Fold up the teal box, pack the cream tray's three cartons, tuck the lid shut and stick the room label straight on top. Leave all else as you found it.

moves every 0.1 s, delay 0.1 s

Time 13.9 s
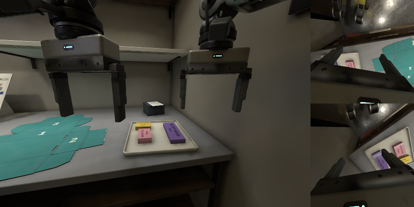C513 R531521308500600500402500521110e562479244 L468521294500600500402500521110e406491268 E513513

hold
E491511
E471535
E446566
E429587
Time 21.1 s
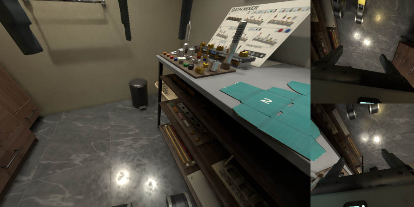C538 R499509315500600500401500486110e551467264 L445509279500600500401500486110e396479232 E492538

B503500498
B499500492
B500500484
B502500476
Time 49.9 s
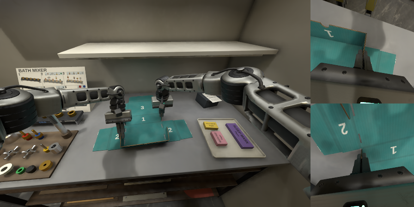C538 R508613358500600505401500486002e557536309 L459612319508586450401501486002e417540288 E492538

R501498496512500502500 L499508501490500500500
L499506499497500500500
hold
R500500500502500500500 L499500502
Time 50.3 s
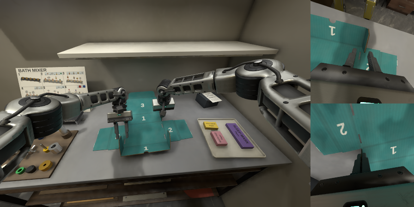C538 R509613356498598518401500486002e564531308 L458614319509579439401501486034e428547290 E492538

R500500498508500501500 L499500511505500501500
R501499495515500502500 L497500521509500502500
R501499493518500503500e513484496 L496499526511500502500
R501500492518500503500e510489497 L496499527511500502500
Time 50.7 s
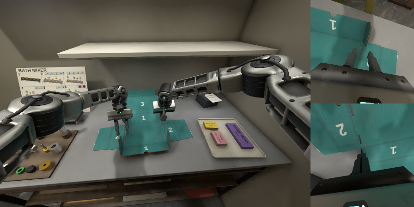C538 R509612355496595532401501486002e567528307 L457614325508584446401500486034e429546290 E492538

R501501492518500503500e513499497 L496499527511500502500
R501501493519500503500e513511498 L497499527511500502500
R501502494519500503500e513516498 L497498527511500502500
R501501494518500502500 L497498525511500501500
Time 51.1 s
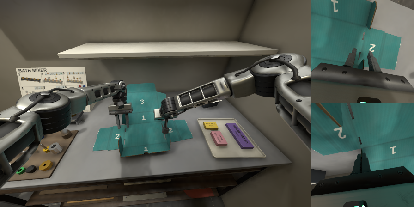C538 R509612351492583556401500486002e572527306 L456613337505591460401500486034e434544291 E492538

R501501496511500501500 L497499516507500501500
R500500499505500501500
R500500501
L500501500500500500466
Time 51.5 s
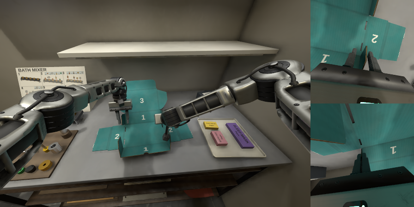C538 R509612350490575566401500485002e574531306 L455612342504594467401500486034e436543292 E492538

hold
hold
hold
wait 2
R500500501501500500528
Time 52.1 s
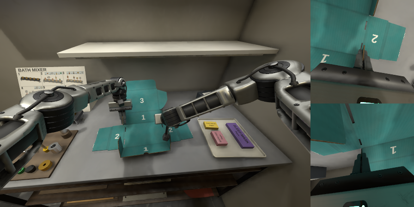C538 R509612350490575566401500486002e574531306 L455612342504594467401500486002e436543292 E492538

hold
hold
hold
R501493494501500500500 L500502501
